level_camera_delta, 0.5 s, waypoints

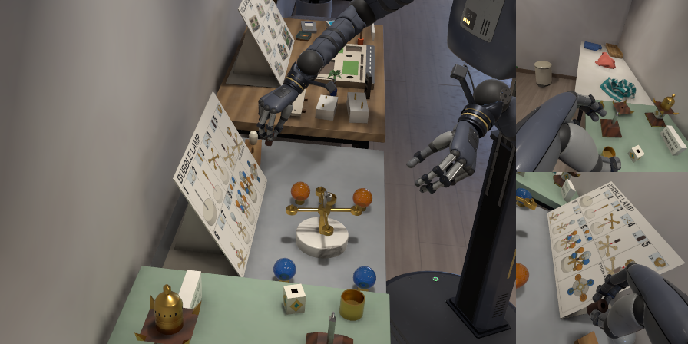R 56 927 1621, -21 97 -13, -69 -24 -68, 11, tips 15 34 124, 23 59 125, 5 61 125, -10 43 56, -22 42 51. L 326 714 1110, -77 63 -7, -6 4 100, 64, tips 15 -7 125, 24 -86 125, 6 -86 125, -10 -40 66, -21 -39 60. Camera 1864, 1 54 84, 100 -2 0

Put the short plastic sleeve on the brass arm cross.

R574452331499484505489t502520493i498491497m500490496r500500500l500500500 L500500500500500500499t500500500i500500500m500500500r500500500l500500500
